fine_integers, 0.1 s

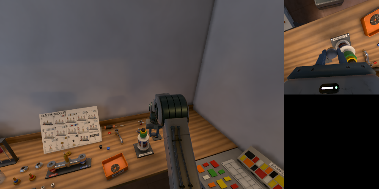R 641 -51 197, 1 0 -100, 9 100 0, 36. Base. Camera 14 135 838, 88 -15 -45, -16 -99 0
64068,-5139,19699,1366,31298,59,3620,0,0,0

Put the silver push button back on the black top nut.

66512,-2092,23395,547,31325,61,2634,1,0,-4
